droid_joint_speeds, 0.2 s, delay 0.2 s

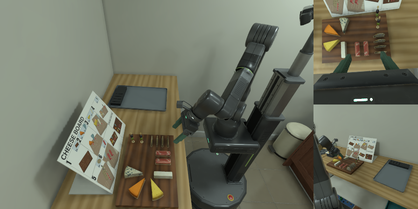R joints -54 12 106 -34 49 74, 425 254 190, 51 -1 -86, 0 -100 0, 79. Torso joints 412. Base. Camera 516 774 782, 0 -78 -63, -100 -2 2

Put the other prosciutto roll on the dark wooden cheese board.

[0.00, 0.00, 0.00, 0.00, 0.00, 0.00, 0.28, 0.000, 0.000, 0.000, 0.00]
